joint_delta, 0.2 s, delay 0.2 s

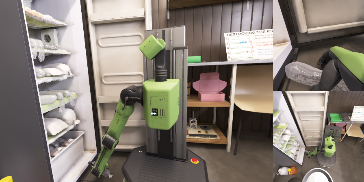R joints -4 27 9 -59 -163, -78 -554 27, -28 -60 -75, -95 30 12, 64, tips 15 7 125, 21 87 126, 4 86 126, -13 87 122. Torso joints 163. Base. Camera 818 150 882, -92 -35 -19, -35 94 -5

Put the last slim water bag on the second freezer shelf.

R507502488501497500t500501500i500499500m500499500r500500500 T492 B500500500
